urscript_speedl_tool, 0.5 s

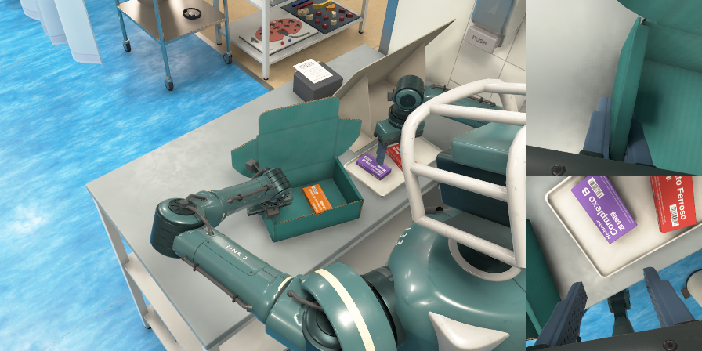R 327 911 907, -1 100 0, 94 0 34, 59. L -7 1003 806, -13 91 40, 95 0 32, 9. Base. Camera 1888, 0 73 68, 100 1 0

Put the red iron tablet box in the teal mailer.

speedl(in_tool([0.136, 0.173, 0.068, 0.00, 0.00, -0.14]), a=5) # right
rq_move(112) # right
speedl(in_tool([0.000, 0.000, 0.000, 0.00, 0.00, 0.00]), a=5) # left
rq_move(245) # left
set_base([0.000, 0.000, 0.000])
